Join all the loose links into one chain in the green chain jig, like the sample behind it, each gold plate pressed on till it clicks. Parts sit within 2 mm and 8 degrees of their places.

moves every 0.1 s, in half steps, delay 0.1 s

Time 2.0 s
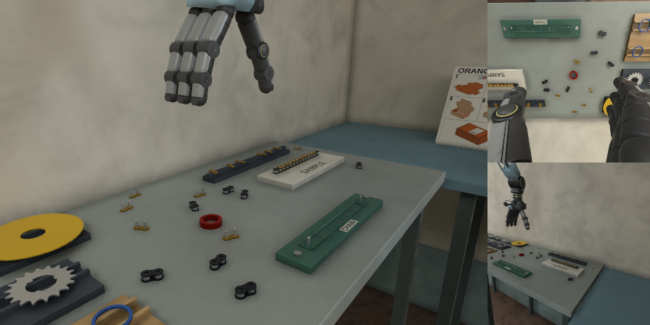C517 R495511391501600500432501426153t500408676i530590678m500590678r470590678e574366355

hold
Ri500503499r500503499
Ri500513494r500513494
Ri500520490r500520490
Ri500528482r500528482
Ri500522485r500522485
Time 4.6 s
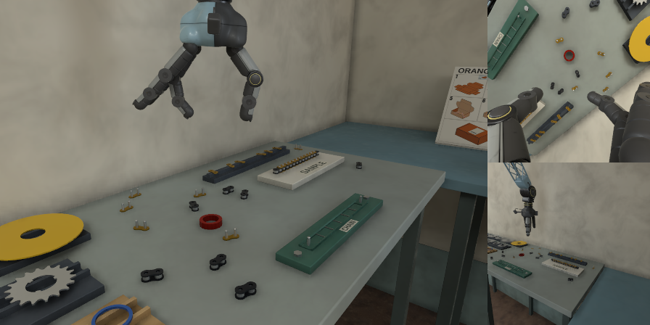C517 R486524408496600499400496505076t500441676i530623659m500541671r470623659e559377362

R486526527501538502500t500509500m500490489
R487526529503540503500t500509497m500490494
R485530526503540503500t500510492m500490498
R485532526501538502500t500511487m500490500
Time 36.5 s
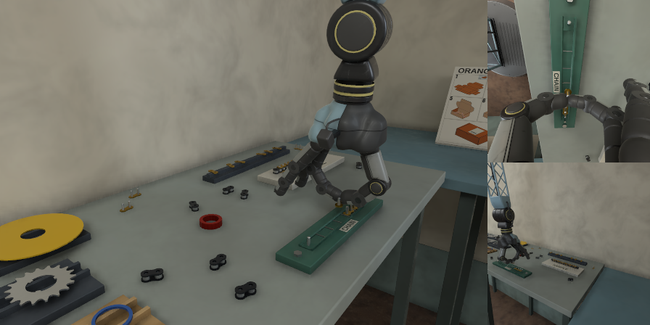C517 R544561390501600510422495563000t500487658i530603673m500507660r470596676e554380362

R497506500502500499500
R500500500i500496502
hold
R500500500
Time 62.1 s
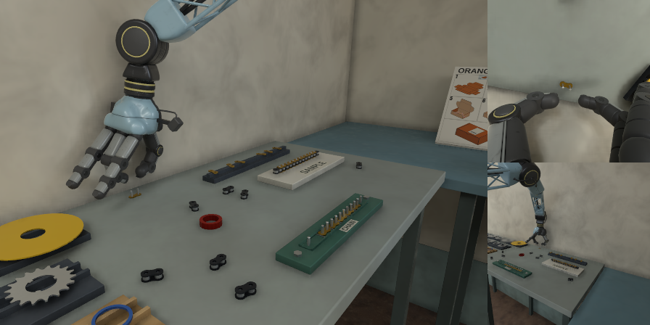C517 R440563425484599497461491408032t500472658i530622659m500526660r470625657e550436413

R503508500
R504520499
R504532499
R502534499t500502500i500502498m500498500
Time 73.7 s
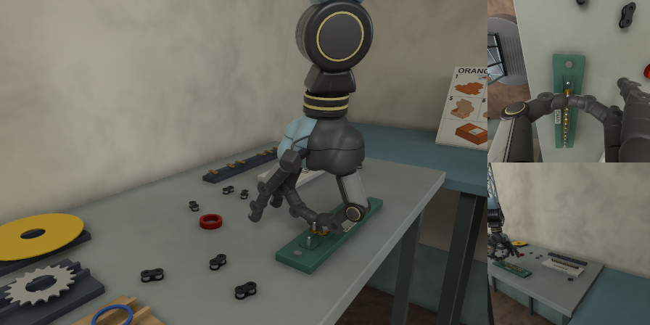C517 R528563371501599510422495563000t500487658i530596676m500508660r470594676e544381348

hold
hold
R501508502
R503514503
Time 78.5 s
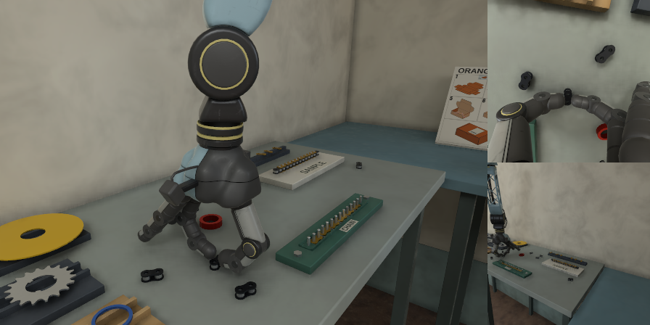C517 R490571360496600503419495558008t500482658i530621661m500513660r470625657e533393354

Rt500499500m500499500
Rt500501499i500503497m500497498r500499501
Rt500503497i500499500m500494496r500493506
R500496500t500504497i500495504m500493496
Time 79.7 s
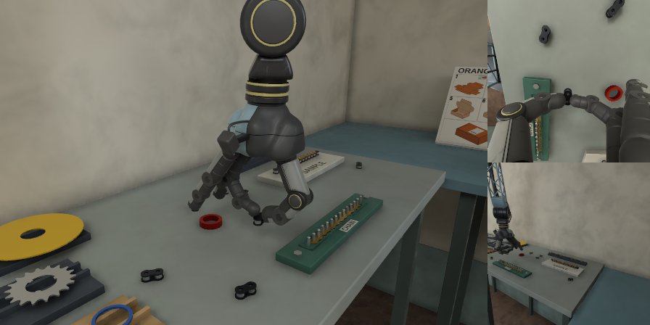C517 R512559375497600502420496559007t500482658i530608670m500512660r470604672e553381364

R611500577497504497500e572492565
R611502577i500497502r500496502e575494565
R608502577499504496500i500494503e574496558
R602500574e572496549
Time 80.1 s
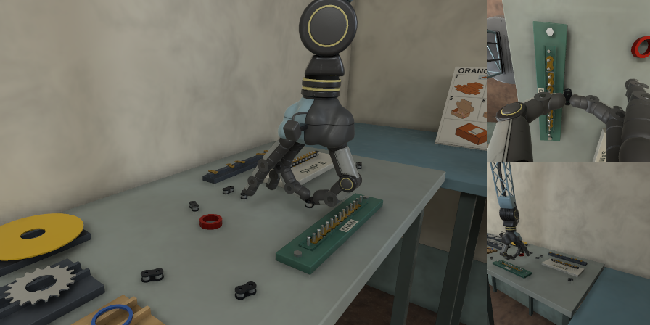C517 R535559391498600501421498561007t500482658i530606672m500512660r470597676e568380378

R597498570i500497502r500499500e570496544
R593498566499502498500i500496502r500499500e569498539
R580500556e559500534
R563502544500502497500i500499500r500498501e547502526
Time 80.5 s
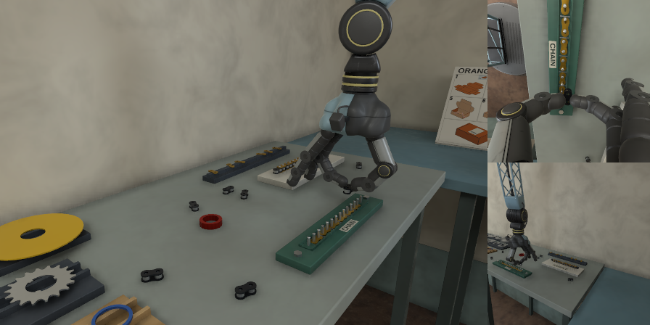C517 R553559405499600500422499562007t500482658i530599675m500512660r470596676e583379387

R539506528500502497500i500499500e522506518
R519512513i500498501
R505512503
Ri500497501
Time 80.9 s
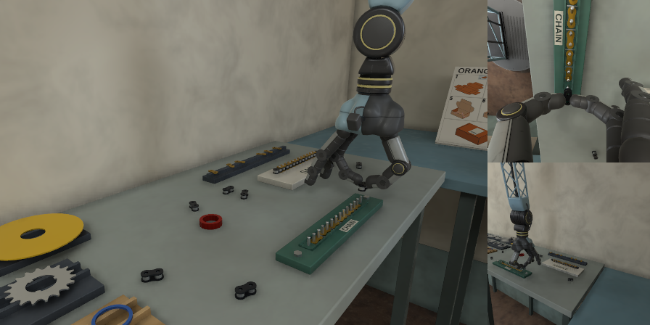C517 R559561409500600500422500563007t500482658i530598675m500512660r470595677e586381390

R500500500
hold
R499500498
R494502492500502500500
R489504486500504500500
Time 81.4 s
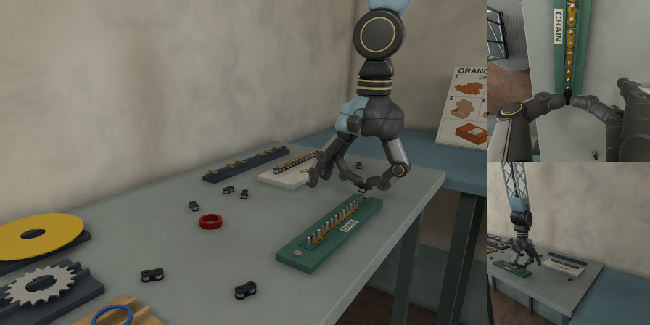C517 R559561409500600500422500563007t500482658i530595676m500512660r470594677e584381389

R486504483
R486504483500502500500
R491504489
R496506495
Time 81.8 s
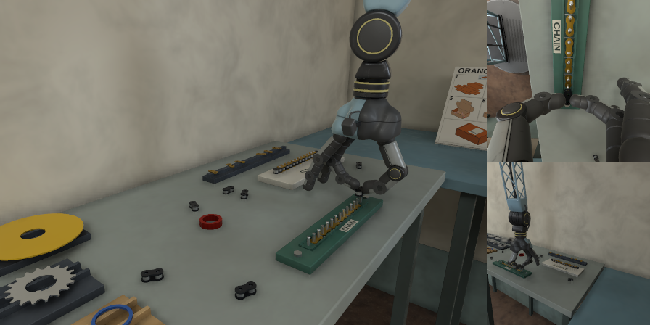C517 R556562405500600500424500565007t500482658i530595676m500512660r470594677e580381388

R498506501
R500506503
R501506502
R500508500
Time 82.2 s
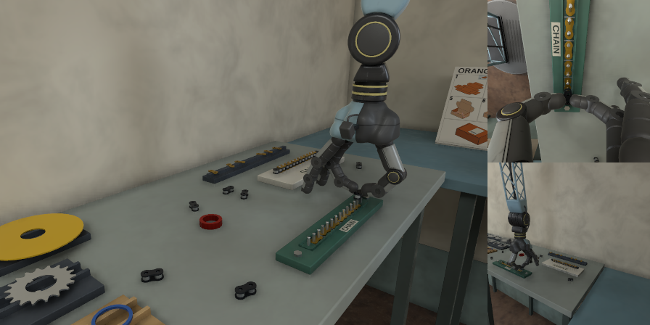C517 R556563405500600500424500565007t500482658i530595676m500512660r470594677e579382389

hold
hold
hold
R502510499505498506500t500503499i500499500m500495498
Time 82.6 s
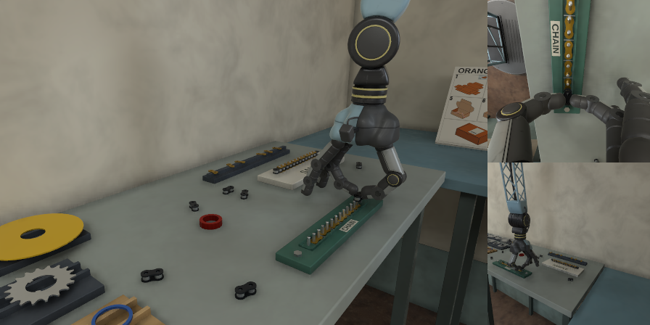C517 R556564405500600500424500565007t500482658i530595676m500512660r470594677e579383389

R502516499509496511500t500501500i500499500m500499500
R500512497508496509500t500499500i500501500m500501500
Ri500501500
Rt500498500m500502500
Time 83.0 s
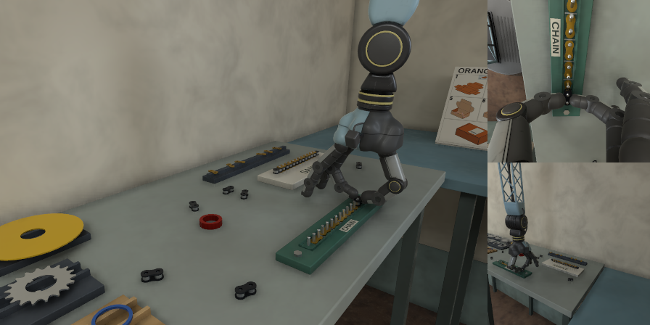C517 R556567405494600504423493563007t500482658i530596676m500512660r470594677e574384387

Rt500497500i500509495m500505500r500510495
Rt500494500i500517491m500508500r500517491
R500494500i500520488m500508500r500523486
R498476501t500497500i500517488m500505500r500519487
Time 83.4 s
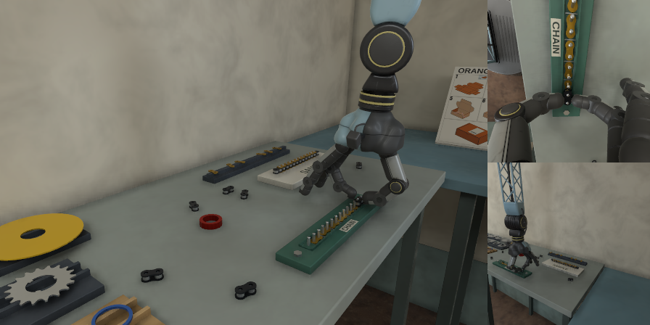C517 R556566405494600504423493563017t500478658i530607670m500518660r470606671e574383387

R490460503500496500500i500512491r500512491
R455462514500486500500i500509493r500508493
R415476529499476498500
R384492541499470498500i500502498
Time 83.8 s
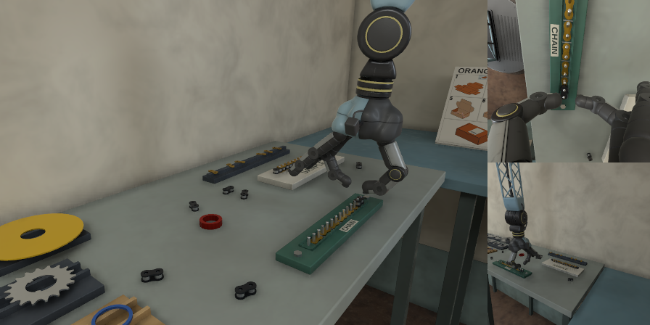C517 R550560407494600504419493558022t500476658i530623659m500521660r470622659e580380386

R374498545499466498500i500501499r500504496
R372500543500466500500
R372500543500466500500i500503497e481550547
R378500541500468500500r500503497
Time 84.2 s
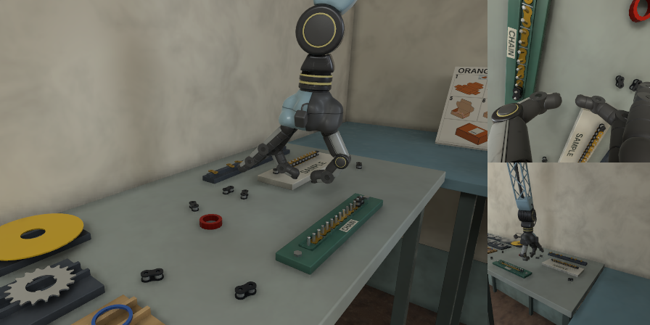C517 R524559416495600502407495537022t500476658i530623659m500521660r470621660e576389395

R391500538500470500500
R410504530501476502500
R434510521501482502500r500503497
R463518512500490503500
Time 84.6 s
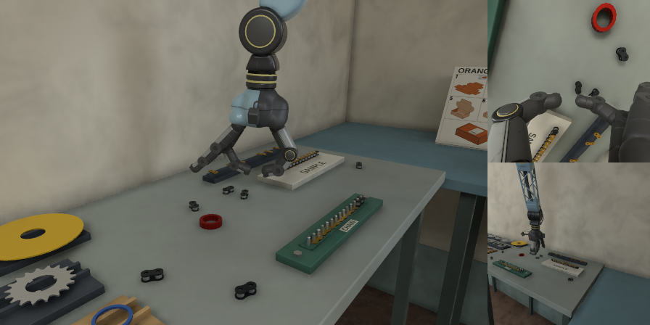C517 R503560423496600501402496518022t500476658i530623659m500521660r470620662e571399402

R487522506r500503497
R498516501r500503497
Rr500506494
R502500499r500507494
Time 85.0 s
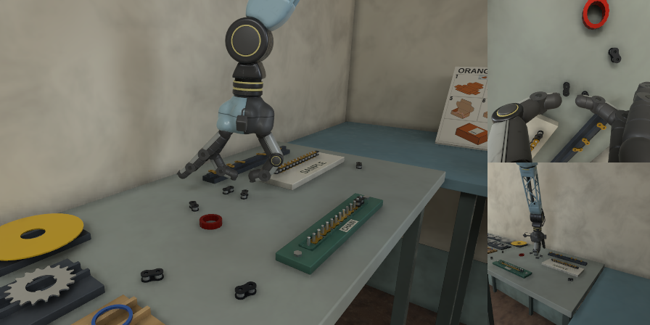C517 R500563424495600500401495515022t500476658i530623659m500521660r470618663e569402403

hold
Rr500503497
Rr500503497
R500504500
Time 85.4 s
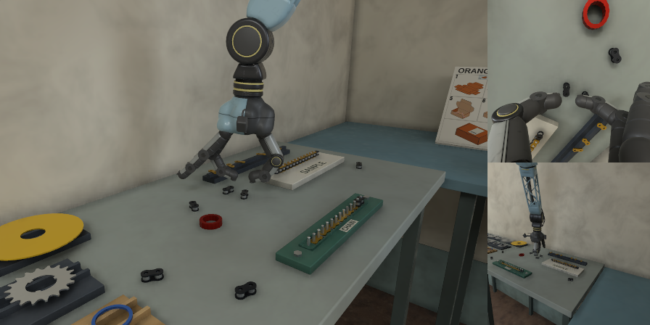C517 R500563424495600501401495515022t500476658i530623659m500521660r470622660e569401403

R503512500500502500500r500505496
R503522500
R502530499502502499500
R500528500t500504500i500502498m500496500r500501499
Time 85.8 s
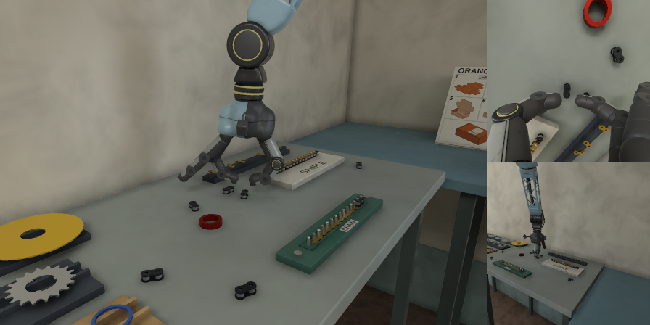C517 R500566424495600501401495516022t500476658i530623659m500521660r470624657e567404404

R499522498t500505500m500495500
R500512500t500505500m500495500
Rt500504500m500495500
R500500500t500504500m500495500
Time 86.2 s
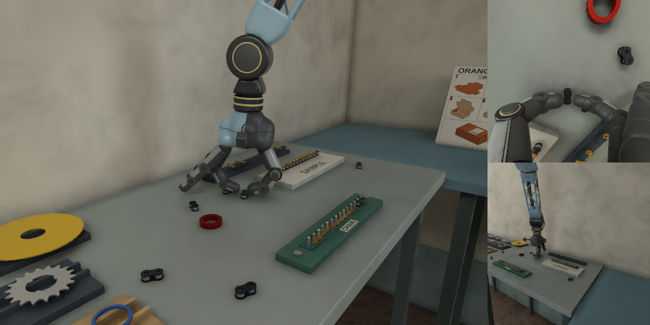C517 R500570424495600501401495516014t500480658i530622660m500517660r470625657e565405404

Rm500495500
Rt500504500m500495500
Rt500500499m500499499
Rt500501498i500502498m500497497r500498501
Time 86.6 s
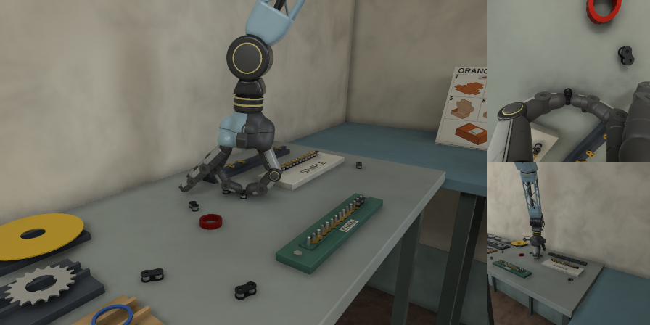C517 R500570424495600501401495516007t500483659i530622660m500513661r470625657e565405404

Rt500503497i500499501m500494496r500495504
Rt500504497i500495504m500492496r500493506
R502488499i500492506r500492506
R503468500t500505497i500491507r500492506
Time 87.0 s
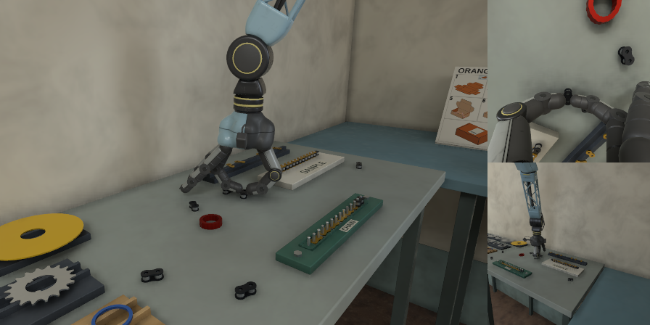C517 R500570424495600501401495516007t500482658i530618663m500512660r470620661e565405404

R522450492500506500500i500492506r500492506
R553444479499516498500i500492505r500492505e544444474
R586456466499524498500i500496502r500492505
R609478456497530497500i500498501r500492505
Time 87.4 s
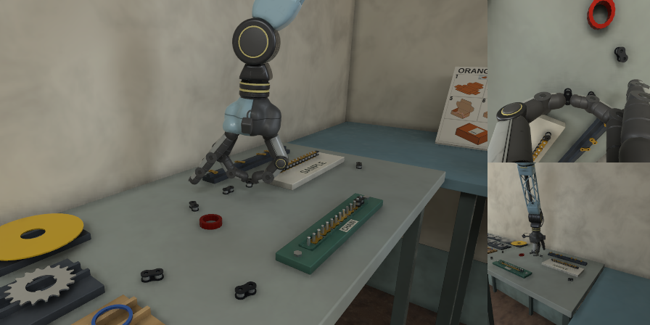C517 R507561421496600502403495523007t500482658i530608670m500512660r470609668e573394398

R621496452497534497500i500495503r500492505
R624500449497536497500i500493504r500492505
R621500452497534497500i500494503r500492504
R614500455498532494500
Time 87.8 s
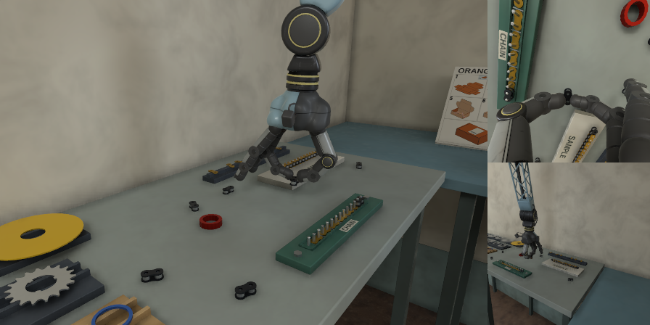C517 R532559411497600501411497546007t500482658i530602673m500512660r470600674e578384390

R597502461498526494500i500497501
R580500468497522497500i500496502r500497501
R557504478497516497500
R532512489i500496502
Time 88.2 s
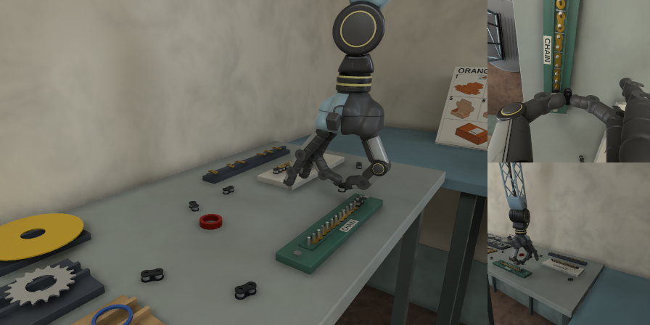C517 R551559404499600501421499562007t500482658i530598675m500512660r470595676e581379386

R510514497499502498500
R502508499
hold
hold
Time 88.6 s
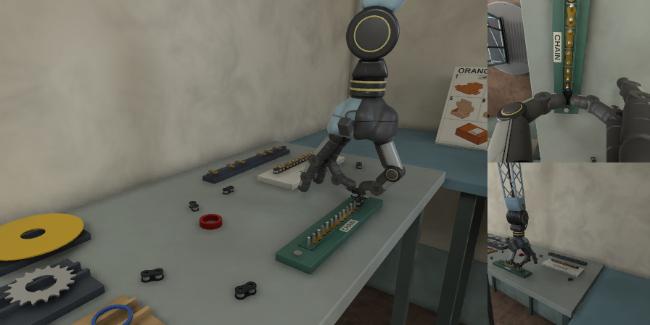C517 R554561403500600500423500563007t500482658i530595676m500512660r470594676e580381386

hold
R494502492
R487504485
R483504480
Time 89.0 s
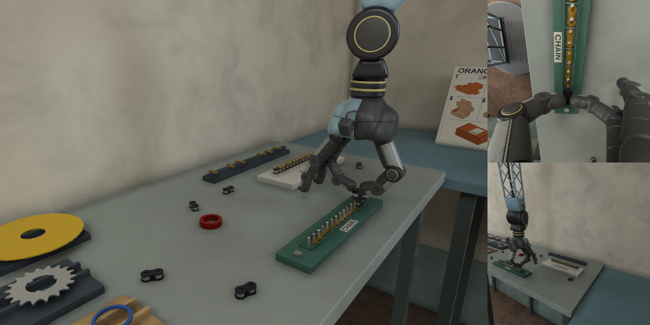C517 R553561402500600500423500563007t500482658i530595676m500512660r470594676e578381386

R485504481
R493504488
R496506495
R500506500
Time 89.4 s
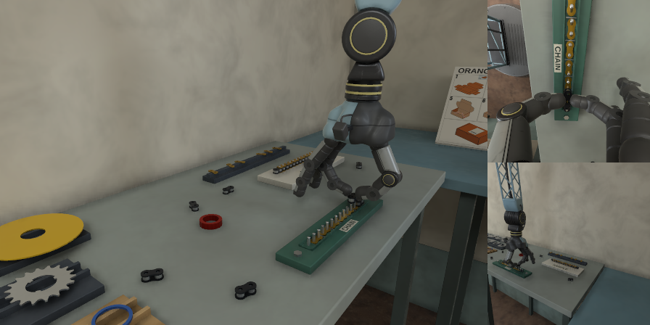C517 R551562399500600500423500563007t500482658i530595676m500512660r470594676e575381384

R501506502
R500506500
R500508500
R500506500
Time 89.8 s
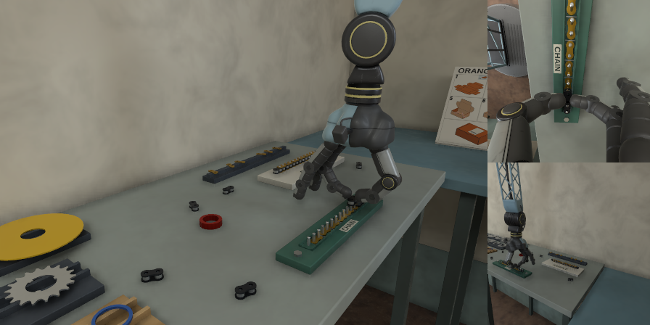C517 R551564399500600500423500563007t500482658i530595676m500512660r470594676e574382385

hold
hold
R502510499505500506500t500504498m500494497
R502516499509500511500t500501499m500498499
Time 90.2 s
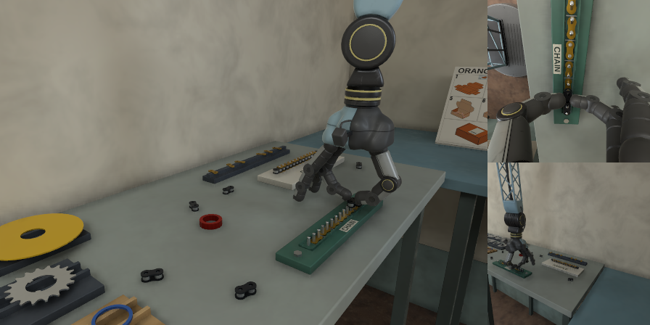C517 R551565399500600500423499563007t500482658i530595676m500512660r470594676e572383385

R500512497508500509500t500499500m500501500
R500504500
Rt500498500m500502500
Rt500497500i500510495m500505500r500510495
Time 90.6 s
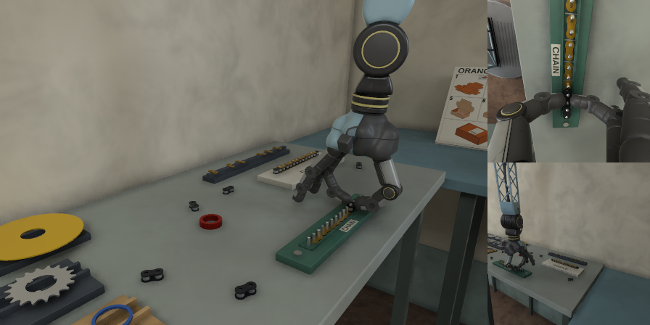C517 R551567399494600504423493563008t500482658i530595676m500513660r470594676e568384383

R500498500t500494500i500517491m500508500r500519489
R502492499i500522486r500520489
R500474497t500497500i500519487m500505500r500519487
R492458491500502500500i500511492r500512491
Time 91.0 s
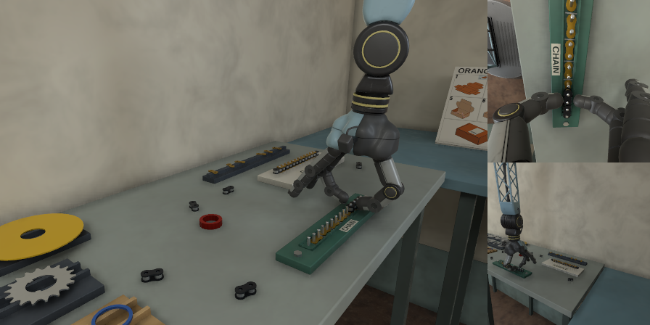C517 R551566399494600504423493563020t500477658i530613666m500520660r470613666e570382382

R465462464500508500500i500508493r500509493
R437478433499512498500e461482444
R417494413499514498500i500504496r500503498e439494439
R415498409499514498500i500503497e438500440
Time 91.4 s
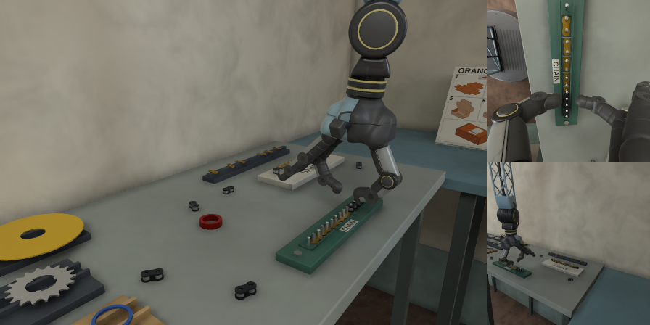C517 R542559390495600504427493568022t500476658i530620661m500522660r470624657e565377371

R416500408500516500500i500503497e443504443
R412500406500516500500i500503497r500501499e446504444
R406500399498518501500i500503497e442506436
R402500394497518500500i500506494
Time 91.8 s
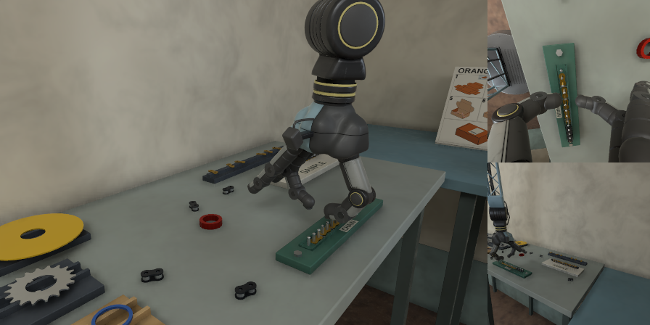C517 R525559371496600505435493575022t500476658i530618662m500522660r470623658e553378358

R411500402499516498500r500502498
R415500409497516500500
R428502422498514501500
R445508439498510501500
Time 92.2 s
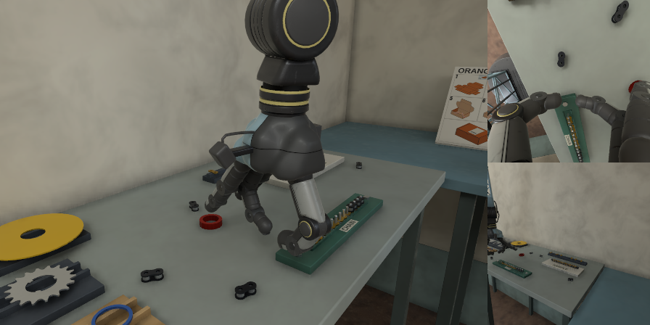C517 R507559351497600505444495583022t500476658i530619662m500522660r470623659e543381346

R465516461498506501500
R483522483
R496518498
R501510502
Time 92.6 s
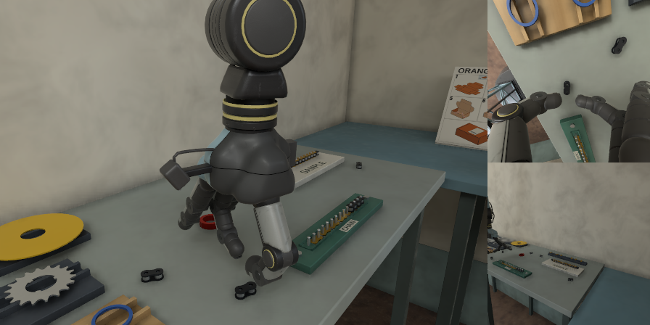C517 R501563344498600504448495585022t500476658i530619662m500522660r470623659e538384342

Rr500503497
hold
hold
R500504500
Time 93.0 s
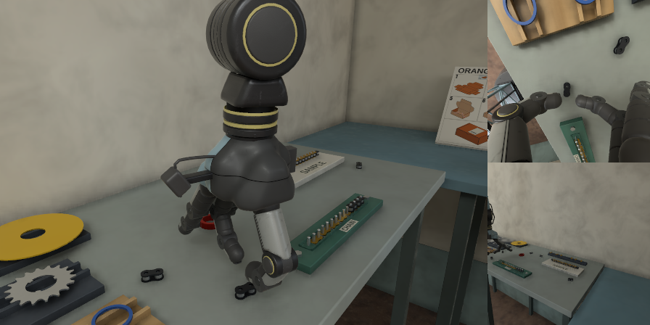C517 R501564344497600504448495585022t500476658i530619662m500522660r470622659e538384342

R500512500
R499522498
R500530500r500502498
R500528500t500504500m500496500
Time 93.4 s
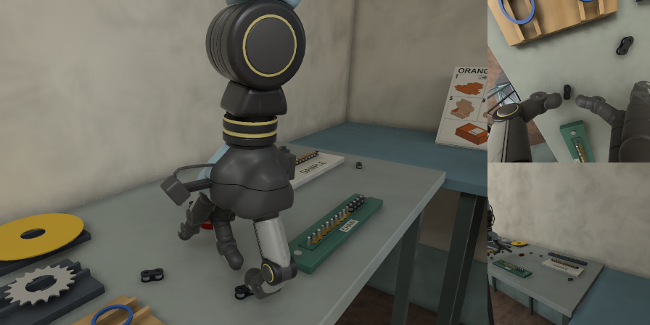C517 R500567344497600504448495585022t500476658i530619662m500522660r470622659e535386341

R500520500t500505500m500495500
R500510500m500495500
R503504500t500504500m500495500
Rt500503500m500495500
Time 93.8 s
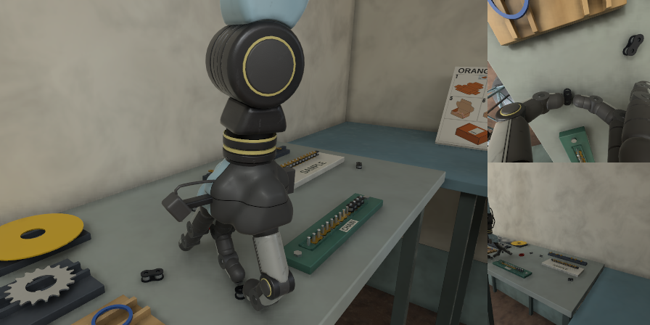C517 R500570344497600504448495585013t500480658i530619662m500517660r470621660e531389340

Rt500504500m500495500
R500500500t500504499m500495500
Rt500504499m500495500
Rt500500499m500498499
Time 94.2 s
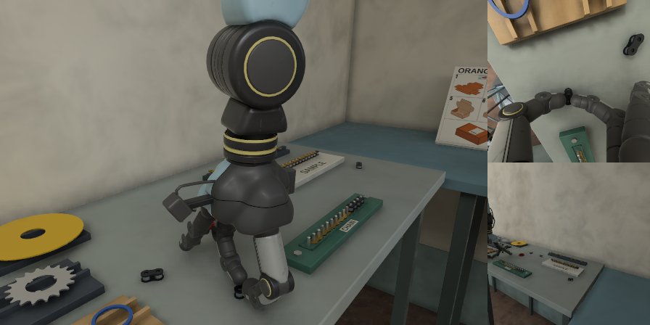C517 R501570344497600504448495585007t500483659i530619662m500513661r470621660e531389340

Rt500502498i500503497m500495496r500501499
Rt500504497i500499501m500492494r500496503
R500486500i500495504r500493506
R501466502t500505497i500494505m500491496r500492506
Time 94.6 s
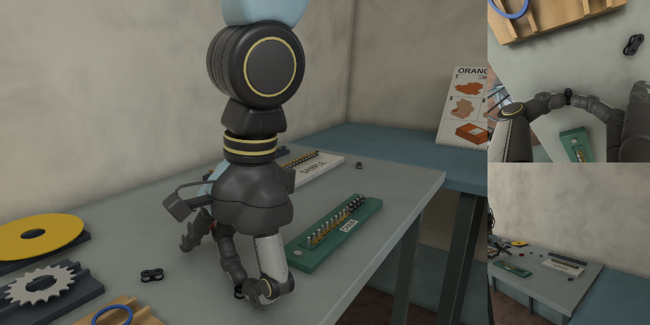C517 R500570344497600504448495585007t500483658i530616664m500512660r470616665e532389340

R518450519500496500500i500494505m500492496r500494504e552462532
R541446544500492500500i500495504
R562458568499488498500i500496503r500494504
R577478584497484497500r500493504e562476566
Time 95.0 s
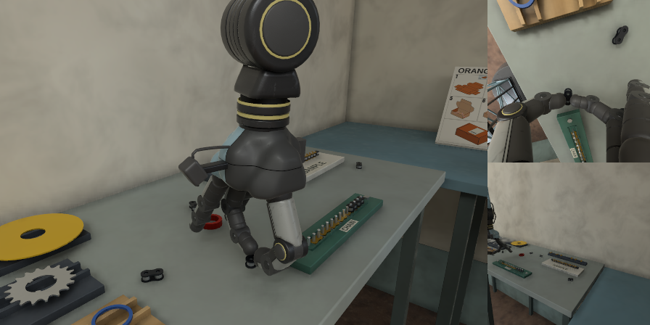C517 R508560352497600504443495582007t500483658i530610669m500512660r470609669e544380348

R586494595497484497500e551488562
R589500598497484497500e550492560
R593500600497484497500r500496502e554494562
R594500601497482497500r500496502e555496564
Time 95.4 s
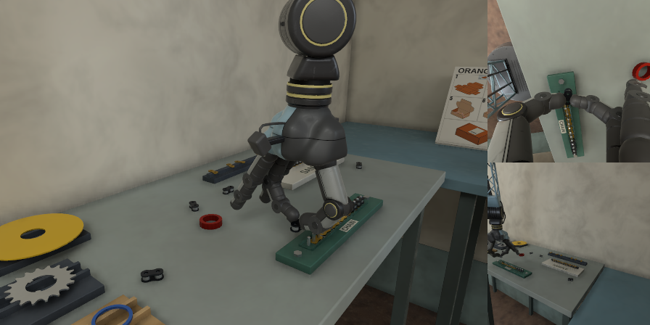C517 R526559371498600502434498575007t500483658i530609670m500512660r470602673e555378361

R591500598500482497500e557498562
R584500592500484497500r500496502e554498556
R573500579500486497500e549500547
R559500565499488498500e546502540
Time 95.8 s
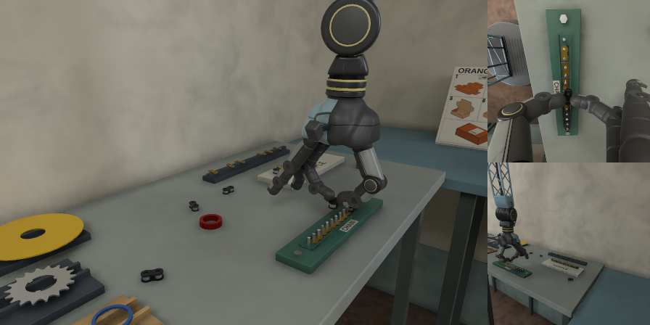C517 R543559390499600501426499567007t500483658i530609670m500512660r470598675e567378374

R544504547499490498500
R524510526
R509512511502498499500
R501508502
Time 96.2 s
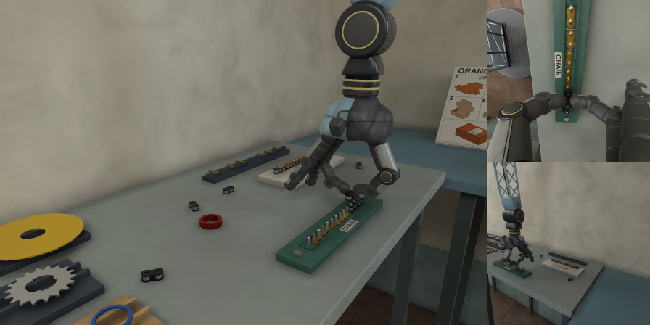C517 R549561397500600500423500563007t500483658i530609670m500512660r470597676e572380380

hold
hold
hold
R494502492500498500500
